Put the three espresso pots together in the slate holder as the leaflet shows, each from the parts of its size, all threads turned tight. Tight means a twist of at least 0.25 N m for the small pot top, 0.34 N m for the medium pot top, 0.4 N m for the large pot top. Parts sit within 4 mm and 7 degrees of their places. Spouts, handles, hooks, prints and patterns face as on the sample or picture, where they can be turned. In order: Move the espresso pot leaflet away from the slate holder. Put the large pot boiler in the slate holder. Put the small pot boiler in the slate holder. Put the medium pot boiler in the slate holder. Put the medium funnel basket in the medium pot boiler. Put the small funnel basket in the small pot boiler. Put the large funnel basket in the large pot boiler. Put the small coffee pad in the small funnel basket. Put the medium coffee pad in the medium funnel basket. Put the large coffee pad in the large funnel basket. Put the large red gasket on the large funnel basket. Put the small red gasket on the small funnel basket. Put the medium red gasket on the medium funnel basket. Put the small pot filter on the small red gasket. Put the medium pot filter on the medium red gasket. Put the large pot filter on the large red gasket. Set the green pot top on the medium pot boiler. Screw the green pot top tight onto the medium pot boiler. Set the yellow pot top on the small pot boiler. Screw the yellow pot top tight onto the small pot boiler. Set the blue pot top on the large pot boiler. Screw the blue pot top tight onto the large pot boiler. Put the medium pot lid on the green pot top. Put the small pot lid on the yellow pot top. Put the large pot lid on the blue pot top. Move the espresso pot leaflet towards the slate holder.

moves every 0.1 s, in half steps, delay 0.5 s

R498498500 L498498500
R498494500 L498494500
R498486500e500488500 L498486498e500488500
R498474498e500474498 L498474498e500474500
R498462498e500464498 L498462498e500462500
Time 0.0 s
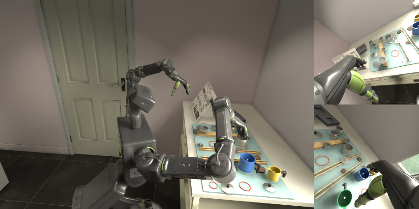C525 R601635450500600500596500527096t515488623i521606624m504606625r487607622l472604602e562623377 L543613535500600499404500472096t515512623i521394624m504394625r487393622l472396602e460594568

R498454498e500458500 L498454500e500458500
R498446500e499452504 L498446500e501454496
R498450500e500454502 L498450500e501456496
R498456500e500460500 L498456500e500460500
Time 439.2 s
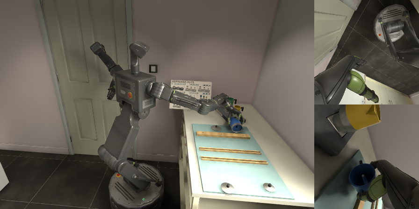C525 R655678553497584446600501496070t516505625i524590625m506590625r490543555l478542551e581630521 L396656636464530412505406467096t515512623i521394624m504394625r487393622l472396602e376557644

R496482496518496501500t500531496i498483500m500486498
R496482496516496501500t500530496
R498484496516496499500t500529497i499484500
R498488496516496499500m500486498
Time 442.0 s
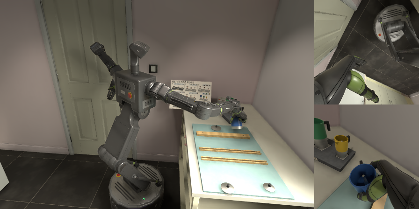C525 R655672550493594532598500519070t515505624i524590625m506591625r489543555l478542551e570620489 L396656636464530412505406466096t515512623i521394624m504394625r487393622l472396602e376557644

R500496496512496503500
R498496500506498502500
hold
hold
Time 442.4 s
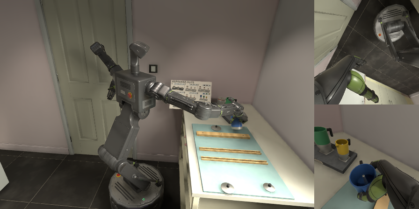C525 R655672550490589544597500522070t515505624i524590625m506591625r489543555l478542551e570620488 L396656636464530412505406466096t515512623i521394624m504394625r487393622l472396602e376557644

hold
hold
hold
R496492500
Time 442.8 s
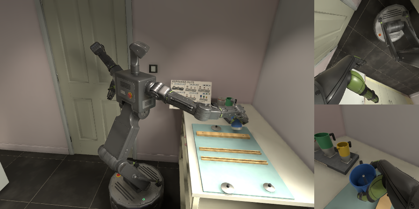C525 R655673550487586550597500524070t515505624i524590625m506590625r489543555l478542551e570621488 L396656636464530412505406466096t515512623i521394624m504394625r487393622l472396602e376557644

hold
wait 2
R498496500506498502500
R500496498514496503500
R500496496516496505500
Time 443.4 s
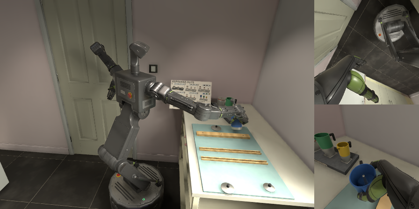C525 R655672550487586550597500524070t515505624i524590625m506591625r489543555l478542551e569621488 L396656636464530412505406466096t515512623i521394624m504394625r487393622l472396602e376557644

R500496496516496505500e500506506
R498496498516496503500t505538494m499482497
R500494498516496503500
R498496496516496505500
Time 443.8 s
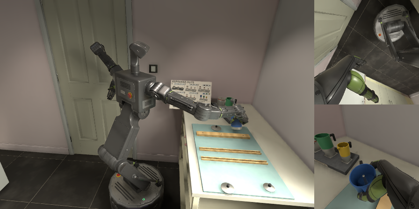C525 R655673550486584553597501525070t515505624i524590625m506590625r489543555l478542551e570623489 L396656636464530412505406466096t515512623i521394624m504394625r487393622l472396602e376557644

R500496496516496505500
R500498496514496505500
R498498498516496505500
R498496498518496505500
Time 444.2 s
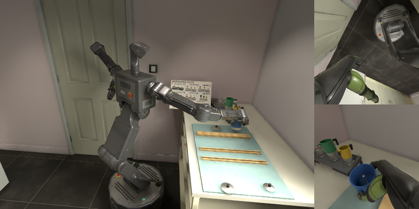C525 R655672550481576562596500528070t515505624i523590625m506590625r489543555l478542551e570625490 L396656636464530412505406466096t515512623i521394624m504394625r487393622l472396602e376557644

R500496498516494505500t502538494i499480499
R498496500510496503500
R498496500
hold
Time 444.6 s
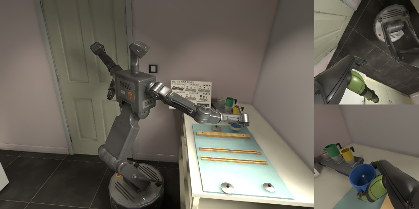C525 R655673549476567570595500532070t516505624i523590625m505590625r489543555l478542551e571630494 L396656636464530412505406466096t515512623i521394624m504394625r487393622l472396602e376557644

hold
R496498502496500498500
R494504506492500497500
R494508506492500497500
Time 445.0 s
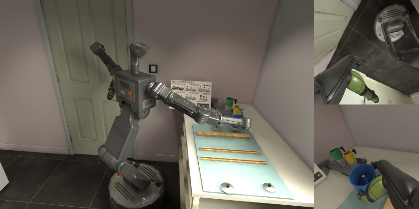C525 R655672549472559576594500534070t515505624i523590625m505590625r489543555l478542551e573633499 L396656636464530412505406466096t515512623i521394624m504394625r487393622l472396602e376557644

R496510504492500497500
R496512502
R496512500
R498510500
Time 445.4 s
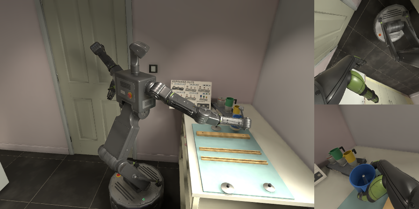C525 R655673549473561575594500534070t515505624i523590625m505590625r489543555l478542551e572632498 L396656636464530412505406466096t515512623i521394624m504394625r487393622l472396602e376557644

R498506500
R498502500
R498500500t502529497i499485500m501487499
Rt501510500i500495500m500496500
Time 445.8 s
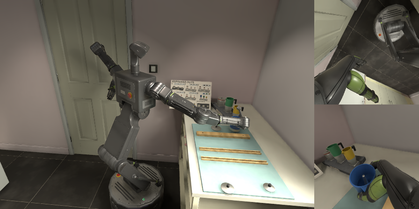C525 R655677550474565572594500534070t515505624i523590625m505590625r489543555l478542551e572633498 L396656636464530412505406466096t515512623i521394624m504394625r487393622l472396602e376557644

Rt500499500i500501500m500501500
Rt500497500i500503500m500503500
Rt500496500i500505500m500505500
Rt501486499i500511500m500515500r500498504l501498503
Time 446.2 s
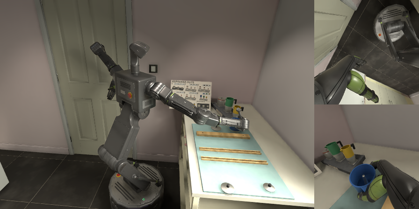C525 R655679550474564572594500534070t515505624i523590625m505590625r489543555l478542551e572634499 L396656636464530412505406466096t515512623i521394624m504394625r487393622l472396602e376557644

Rt501488499i500508500m501510500l501497505
Rt500493500i500505500m501504500r500498507l500499503
Rr500500504l501499505
Rt500501501r500500502
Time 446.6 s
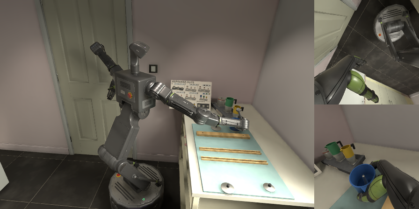C525 R655679550474564572594500534076t514502624i523592625m505593625r489543555l478542551e572634500 L395656636464530412505406466096t515512623i521394624m504394625r487393622l472396602e376557644

Rr500500502l501499504
Rr500500502
Rr500500502
Rr500500502
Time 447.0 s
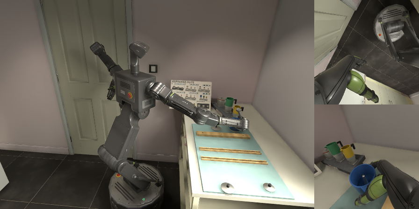C525 R655679550474564572594500534096t515490624i523603625m506603626r490541561l478540555e572634500 L395656636464530412505406466096t515512623i521394624m504394625r487393622l472396602e376557644

R498496500
R500484494498502500500r500499501
R503470488496504498500
R505460484492506497500
R503458484490506497500
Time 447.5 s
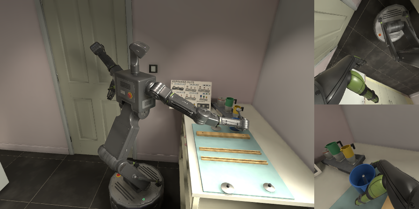C525 R655679550474564572594500534096t515491624i523603625m506603626r490541565l479539559e572634500 L395656636464530412505406466096t515512623i521394624m504394625r487393622l472396602e376557644

R501460486488510497500
R501466490488514497500
R498476496486516497500
R496486504486518497500
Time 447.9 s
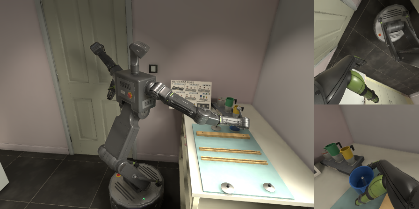C525 R656674548477567570595500532096t515491624i523603625m506603626r490540566l479539560e571631495 L396656636464530412505406466096t515512623i521394624m504394625r487393622l472396602e376557644

R494492506488518497500
R494494506488518499500
R496492506488518499500
R496492506488518499500
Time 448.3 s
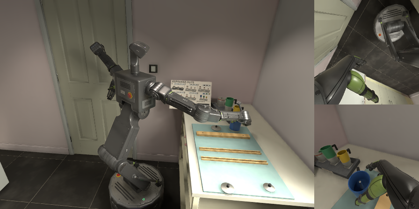C525 R656668545485574565597501522096t515491624i523603625m506603626r490540566l479539560e569622487 L395656636464530412505406466096t515512623i521394624m504394625r487393622l472396602e376557644

R494494506488518499500
R494492506486518499500
R496492506486518501500
R496492506488518501500
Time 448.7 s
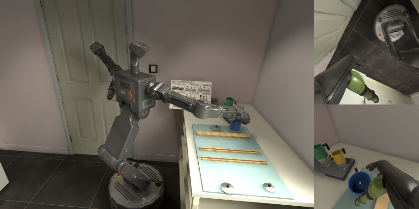C525 R656667546495581559600500508096t515491624i523603625m506603626r490540566l479539560e567615483 L395656636464530412505406466096t515512623i521394624m504394625r487393622l472396602e376557644

R496494506488518501500
R498494506486518503500
R498494506486518503500
R498492506486518503500
